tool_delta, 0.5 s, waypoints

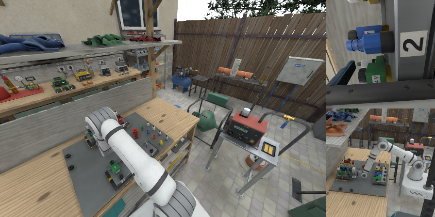R -531 637 583, -72 -1 69, -1 100 0, 110. Base. Camera 728, 0 58 81, 100 0 0

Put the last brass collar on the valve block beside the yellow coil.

R498500500500500500499 B500500500
